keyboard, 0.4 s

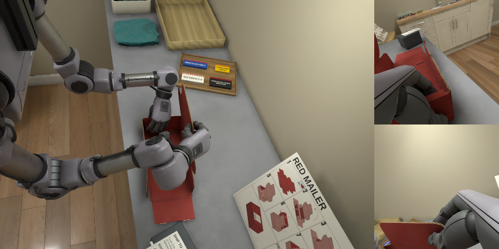R 103 710 518, -13 50 85, 95 -17 25, 0, tips 15 40 124, 21 53 125, 5 51 125, -11 49 122, -28 47 109. L -39 947 678, -34 94 -4, -17 -2 98, 16, tips 15 -32 126, 22 -62 127, 5 -63 128, -12 -62 122, -32 -65 109. Base. Camera 986, 10 80 59, 99 -12 0

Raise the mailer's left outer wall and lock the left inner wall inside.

L> d1 r2 s2 k1 q1 j8 z12 thumb 0 5 -1 index 1 -2 -1 middle 0 -4 -2 ring -1 -7 -1 little -1 -3 0
